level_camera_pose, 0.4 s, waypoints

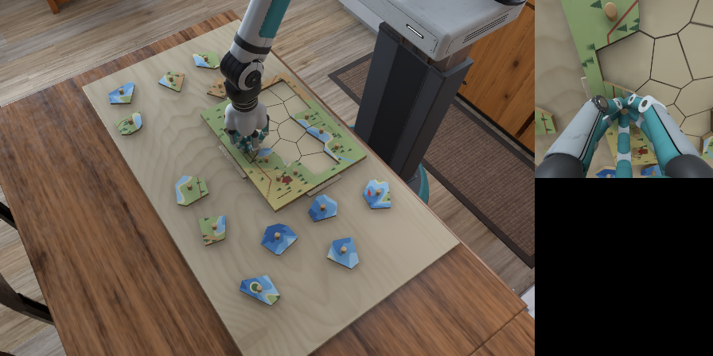R -60 862 649, 0 100 0, 88 0 -47, 8, tips 0 -11 147, 11 -3 147, 7 10 147, -7 10 146, -11 -3 147. Base. Camera 907, -1 85 53, 100 1 0
R485716412500600500588500453008t500500500i500500500m500500500r500500500l500500500 B500500500

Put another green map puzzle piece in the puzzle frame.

R485716411500600500588500453000t500507496i490504494m493491494r506493495l511504494
